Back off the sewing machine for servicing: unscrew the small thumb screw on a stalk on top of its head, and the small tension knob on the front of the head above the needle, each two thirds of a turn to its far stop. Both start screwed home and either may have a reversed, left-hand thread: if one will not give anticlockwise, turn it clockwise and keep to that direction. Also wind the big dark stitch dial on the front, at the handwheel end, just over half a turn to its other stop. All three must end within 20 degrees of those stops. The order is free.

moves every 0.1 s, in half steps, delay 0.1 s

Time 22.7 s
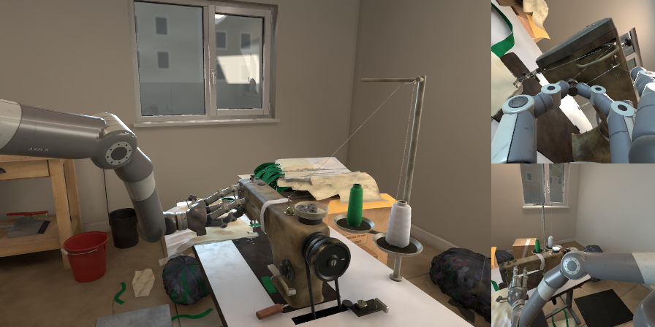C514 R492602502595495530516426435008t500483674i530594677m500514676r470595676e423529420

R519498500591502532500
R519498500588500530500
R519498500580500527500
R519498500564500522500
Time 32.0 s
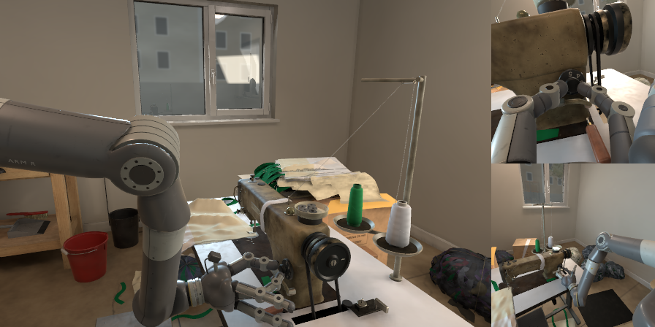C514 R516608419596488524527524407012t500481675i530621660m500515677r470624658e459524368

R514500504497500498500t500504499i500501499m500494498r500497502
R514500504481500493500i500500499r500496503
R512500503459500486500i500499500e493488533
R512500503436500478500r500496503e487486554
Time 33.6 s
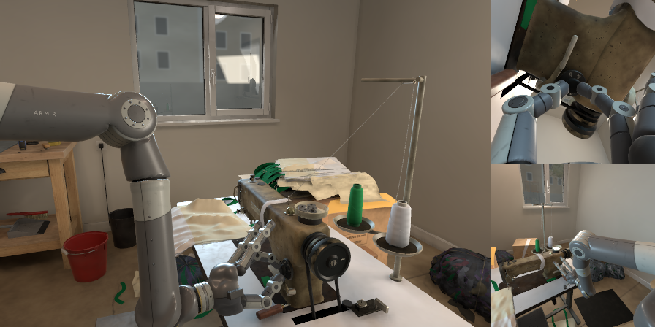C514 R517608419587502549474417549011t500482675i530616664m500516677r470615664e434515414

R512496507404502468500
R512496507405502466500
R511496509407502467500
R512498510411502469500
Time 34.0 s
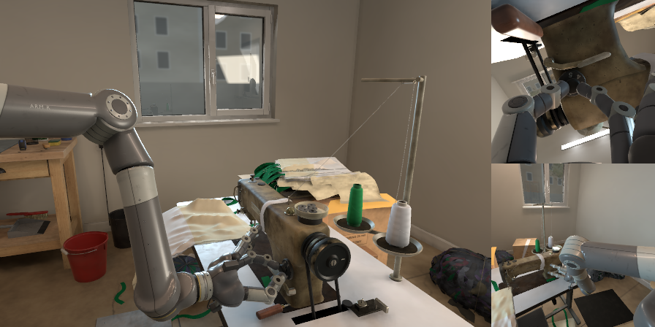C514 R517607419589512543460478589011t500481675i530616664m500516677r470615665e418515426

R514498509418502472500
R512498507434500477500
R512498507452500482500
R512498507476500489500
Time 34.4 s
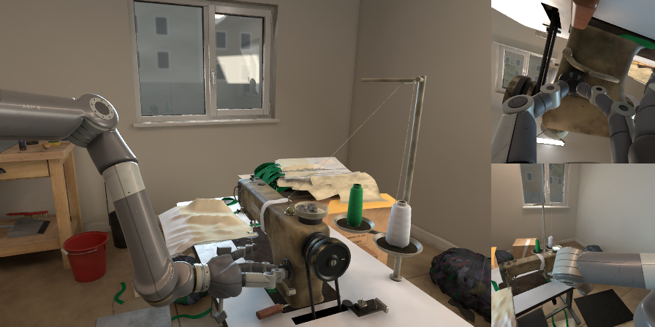C514 R516608419592516536461530587011t500481675i530616664m500515676r470615665e406519433

hold
R515498507498502499500
hold
hold
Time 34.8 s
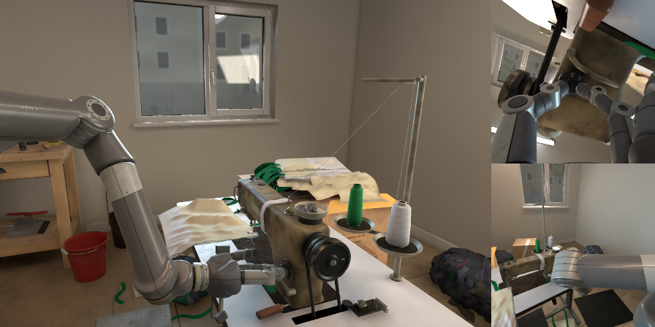C514 R516608419592516535462534586011t500481675i530616664m500515676r470615665e405519433

R507498504i500504496
R499498502t500497500i500505496m500502501r500502498
R488496497t500487501i500508493m500514502r500506495
R472494492t500482501i500509492m500523502r500509493
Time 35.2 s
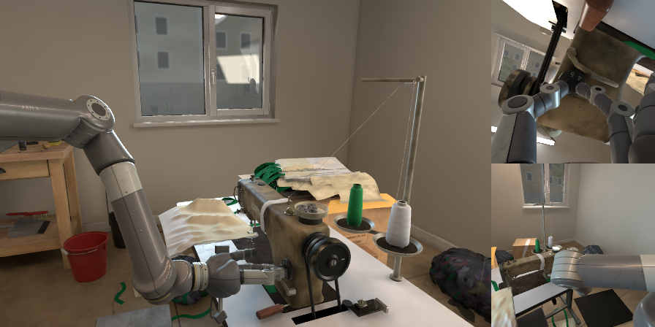C514 R515607419592516535462534586016t500478675i530619662m500517677r470617663e404518433

R457494485t500481500i500505496m500521501
R449494480i500505496m500513500
R437486476r500501499
R428474476t500497500
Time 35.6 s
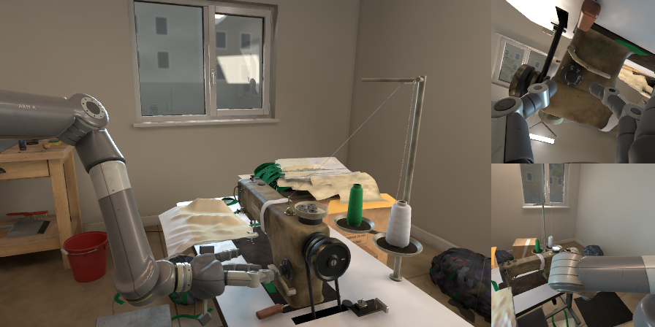C514 R504605415592516535462534586054t500460676i530624658m500538678r470625657e398517436

R430466477
R437466479
R448466481r500502498
R460470484
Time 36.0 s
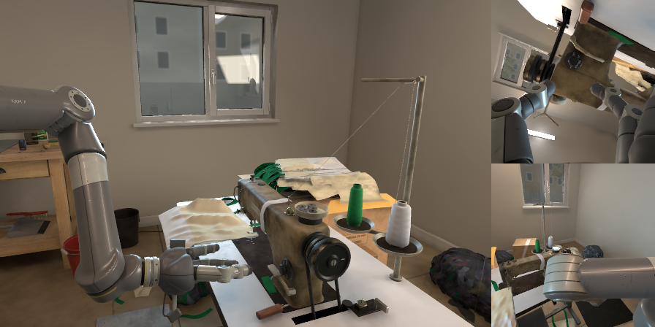C514 R490598410592516535462534586056t500459676i530623658m500538678r470623659e389512439

R477484492
hold
hold
Rr500503497
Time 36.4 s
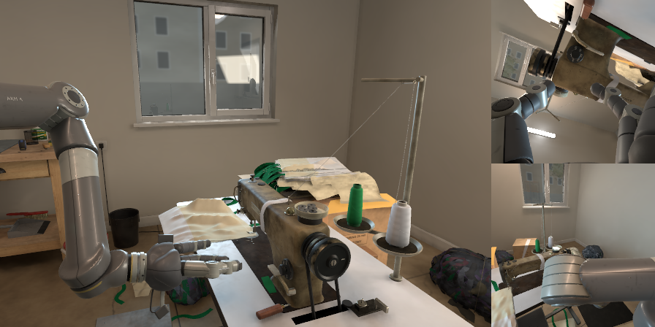C514 R487596409592516535462534586056t500459676i530623658m500538678r470623659e387511440

hold
hold
hold
hold
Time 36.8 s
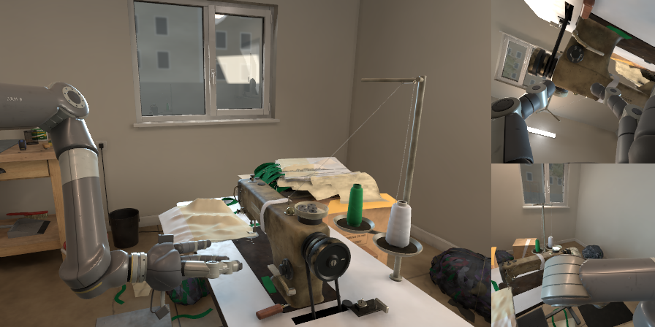C514 R487596409592516535462534586056t500459676i530623658m500538678r470622659e387511440

hold
hold
hold
hold
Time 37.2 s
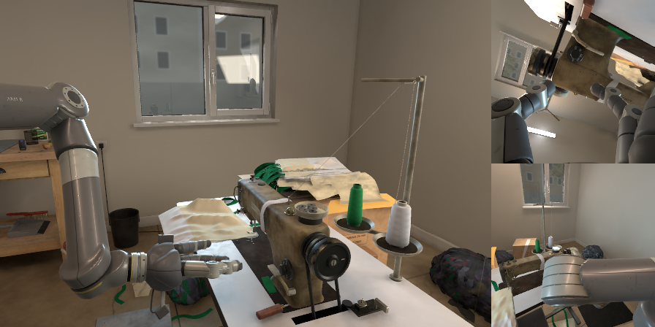C514 R487596409592516535462534586056t500459676i530623658m500538678r470622659e387511440

done
